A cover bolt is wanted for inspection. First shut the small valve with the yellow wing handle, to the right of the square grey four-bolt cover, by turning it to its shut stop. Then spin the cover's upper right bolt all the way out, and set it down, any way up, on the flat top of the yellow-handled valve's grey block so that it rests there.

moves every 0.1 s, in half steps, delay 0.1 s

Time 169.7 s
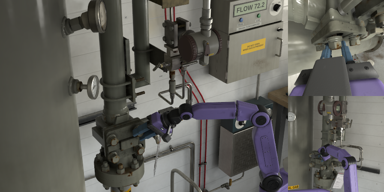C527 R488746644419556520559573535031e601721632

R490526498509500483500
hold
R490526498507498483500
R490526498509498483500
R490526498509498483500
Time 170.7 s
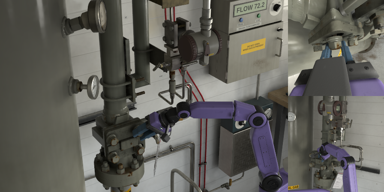C527 R488746644424561523564566538031e598722632

R492526501507500485500
R492524501507500485500
R494524501507500485500
R494522501507500485500
R496520501507500483500
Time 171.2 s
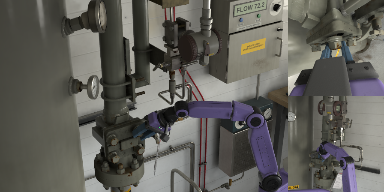C527 R488747644428565525569560541031e595723632

R495516503509500483500
R497512504509500483500
R497510504506500487500
hold
R495510503
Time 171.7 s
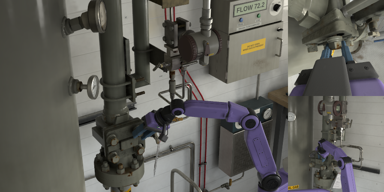C527 R489747644435571529575550544031e590724632

hold
hold
R495512503503500494500
R497514504506500489500
R499516504509500483500
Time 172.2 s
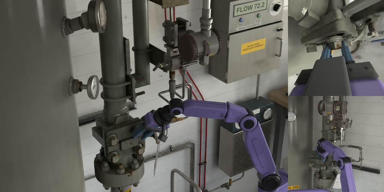C527 R489747644437572530576547545031e589725632

R499518504510500479500
R499518504509500481500
R499520504507500485500
R499520504506500487500
R499520504506500489500
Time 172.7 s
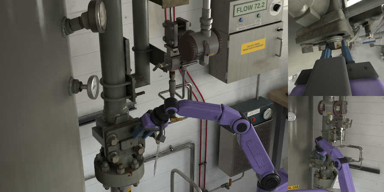C527 R489747645447577536581533548031e582728631

R499522504506500489500
R501522504506500487500
R501524504506500487500
R501524506506500487500
R501526506507500485500
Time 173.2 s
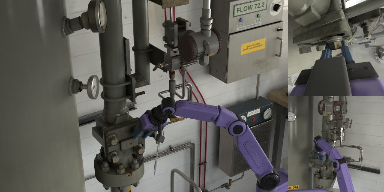C527 R490747645451578539583527549031e579729631

R503526507507500485500
R503526507504500487500
R503526507504500487500
R503526507505500485500
R503526507507500485500
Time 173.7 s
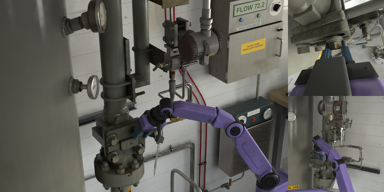C527 R490747645454579541584522550031e576731630

R503526507507500485500
R503526507507500485500
R505526507507500483500
R505526507507500483500
R505526507507500483500
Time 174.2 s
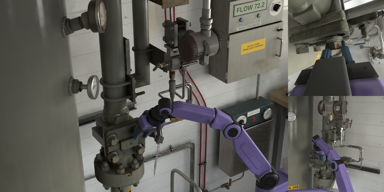C527 R490747645457580543584519550031e574732630

R505526507507502483500
R505526507509502483500
R505526507509502483500
R505526507511502484500
R504526509511502484500
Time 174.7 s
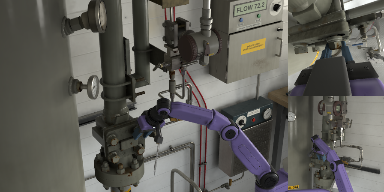C527 R490747645459580544585515551031e572734630

R504524509513502484500
R504524509513502484500
R504524509515502486500
R504522509517502487500
R504520509519502487500
